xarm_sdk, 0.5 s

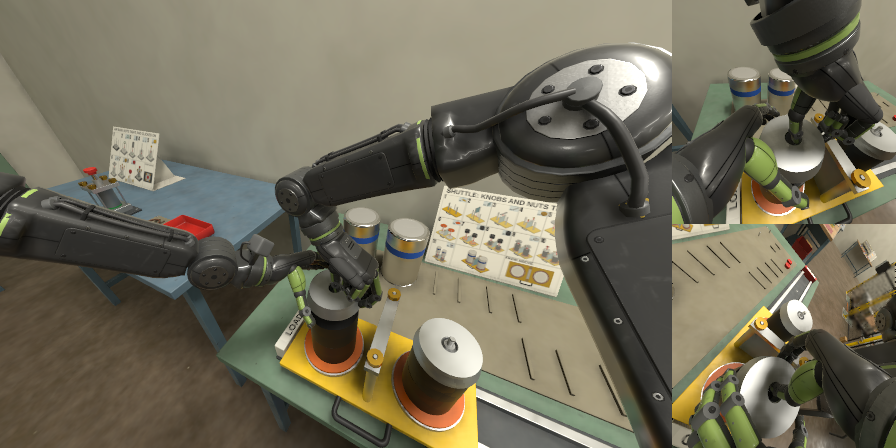R 395 -28 261, -6 10 -99, -37 -93 -7, 34, tips 15 22 124, 24 71 125, 6 72 126, -10 43 56, -22 42 51. L 408 15 248, -25 -65 -72, -92 39 -4, 96, tips 15 25 116, 21 -117 116, 4 -118 118, -12 -119 114, -28 -116 94. Base. Head 0 34. Camera 112 1 621, 82 0 -57, 0 -100 0
right.set_servo_cartesian([395.0, -28.0, 261.4, -175.8, 5.3, -21.3])
right.set_gripper_position(305)
right.move_thumb(15.0, 22.2, 124.2)
right.move_index(23.9, 71.3, 125.2)
right.move_middle(6.5, 71.9, 125.5)
right.move_ring(-10.0, 42.8, 55.8)
right.move_little(-22.0, 41.9, 51.0)
left.set_servo_cartesian([408.5, 15.2, 247.7, -177.1, -44.2, -115.2])
left.set_gripper_position(850)
left.move_thumb(15.1, 24.5, 116.1)
left.move_index(20.9, -117.4, 116.5)
left.move_middle(4.3, -118.0, 118.0)
left.move_ring(-12.5, -119.2, 114.1)
left.move_little(-28.3, -115.6, 93.8)
base.move(0.0, 0.0, 0.0)
head.move(0.1, 34.4)

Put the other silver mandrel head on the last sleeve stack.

right.set_servo_cartesian([395.5, -26.0, 263.2, -175.4, 5.2, -21.2])
right.set_gripper_position(174)
right.move_thumb(19.0, 58.2, 110.2)
right.move_index(21.5, 52.0, 119.5)
right.move_middle(5.8, 53.1, 118.3)
right.move_ring(-10.3, 42.2, 56.0)
right.move_little(-21.5, 41.5, 51.0)
left.set_servo_cartesian([405.8, 10.5, 246.5, -177.2, -44.3, -115.1])
left.move_thumb(15.1, 24.7, 116.0)
left.move_index(21.7, -117.5, 117.0)
left.move_middle(4.3, -118.1, 117.9)
left.move_little(-28.0, -115.6, 93.8)
head.move(0.2, 34.4)
